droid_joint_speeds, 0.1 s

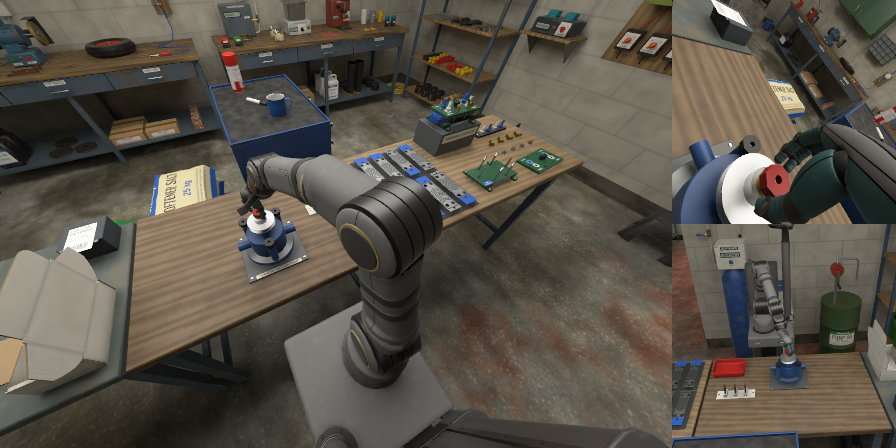R joints -1 5 13 110 6 30 -11, 494 134 182, -2 -1 -100, 93 36 -2, 38, tips 13 14 105, 20 64 105, 5 64 105. Torso joints 513. Base. Camera 7 125 659, 56 -28 -78, -45 -89 0

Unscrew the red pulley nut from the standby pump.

[-0.55, 0.11, -0.14, -0.14, -1.61, 0.67, 2.81, 0.53, 0.000, 0.000, 0.000, 0.000, 0.000, 0.000, 0.000, 0.000, 0.000, 0.000, 0.000, 0.000, 0.00]
